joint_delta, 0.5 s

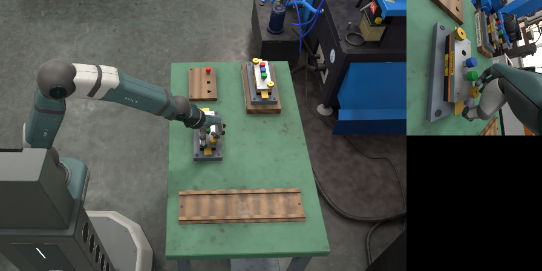R joints 75 18 111 13 -37, 198 -538 58, -32 -21 -92, 70 -71 -8, 20, tips 17 22 106, 17 72 107, 6 44 75. Torso joints 483. Base. Camera -611 -500 1171, 60 0 -80, 1 -100 1

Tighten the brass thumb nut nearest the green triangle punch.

R501500500499499492t500505500i501493500m500500500 B500500500
